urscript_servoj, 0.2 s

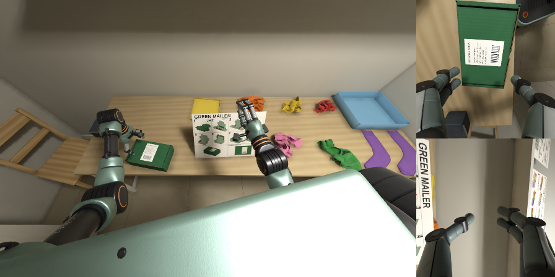R joints -32 7 140 1 -16 -1, 470 -233 451, 100 7 3, -4 10 99, 39, tips 0 -29 145, 12 28 146, -12 27 146. L joints 29 5 70 6 -97 -25, 577 277 183, 4 -2 -100, -91 40 -4, 91, tips 0 55 146, 12 -54 147, -12 -54 147. Torso joints 891. Base. Camera 119 -16 858, 51 -12 -85, -23 -97 0
servoj([-0.5590, 0.1169, 2.4486, 0.0091, -0.2816, -0.0131]) # right
rq_move(175) # right
set_thumb([0.000, -0.029, 0.145]) # right
set_index([0.012, 0.028, 0.146]) # right
set_middle([-0.012, 0.027, 0.146]) # right
servoj([0.5066, 0.0943, 1.2280, 0.1000, -1.6983, -0.4445]) # left
rq_move(71) # left
set_thumb([0.000, 0.055, 0.146]) # left
set_index([0.012, -0.054, 0.147]) # left
set_middle([-0.012, -0.054, 0.147]) # left
set_torso([0.891])
set_base([0.000, 0.000, 0.0000])

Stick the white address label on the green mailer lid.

halt
